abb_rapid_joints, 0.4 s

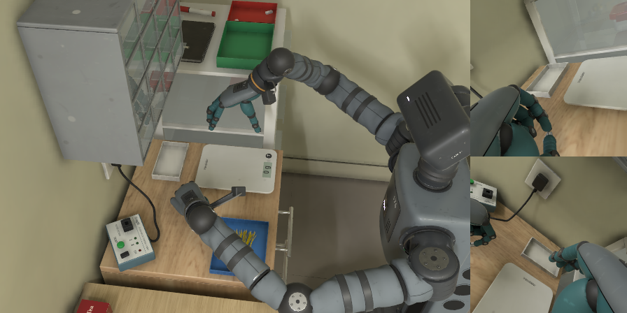R joints 101 42 -59 94 -109 103 -136, 498 -178 201, 0 0 -100, 100 0 0, 96, tips 15 -12 123, 21 106 124, 4 106 125, -13 107 122, -28 104 102. L joints 78 20 -66 63 98 -54 -12, 571 -39 47, -6 -39 -92, -65 72 -26, 0, tips 18 -35 106, 19 -55 108, 7 -44 65, -10 -42 58, -22 -41 53. Torso joints 411. Camera 384 736 1023, 9 -70 -71, -99 -12 0
T_ROB_R: MoveAbsJ [100.5,41.8,-58.9,93.6,-109.2,103.2,-135.8], vmax, fine, tool0;
T_ROB_R: g_MoveTo 96.0;
T_ROB_R: Set_thumb [14.9,-12.0,123.1];
T_ROB_R: Set_index [21.1,105.6,124.2];
T_ROB_R: Set_middle [3.9,106.3,125.3];
T_ROB_R: Set_ring [-12.6,106.7,121.6];
T_ROB_R: Set_little [-28.2,104.3,102.2];
T_ROB_L: MoveAbsJ [78.4,20.3,-65.5,63.3,97.7,-54.4,-11.9], vmax, fine, tool0;
T_ROB_L: g_MoveTo 0.0;
T_ROB_L: Set_thumb [17.5,-35.0,106.3];
T_ROB_L: Set_index [19.1,-55.4,107.7];
T_ROB_L: Set_middle [6.6,-44.4,65.4];
T_ROB_L: Set_ring [-10.2,-42.3,58.2];
T_ROB_L: Set_little [-21.9,-41.1,52.7];
Set_torso [411.2];

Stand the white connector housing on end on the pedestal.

T_ROB_L: MoveAbsJ [76.9,23.6,-63.5,57.3,106.1,-57.0,-7.6], vmax, fine, tool0;
T_ROB_L: Set_thumb [18.3,-38.3,104.2];
T_ROB_L: Set_index [19.6,-52.6,106.0];
T_ROB_L: Set_middle [6.6,-44.9,64.7];
T_ROB_L: Set_ring [-10.4,-42.8,57.3];
T_ROB_L: Set_little [-21.6,-41.1,52.8];
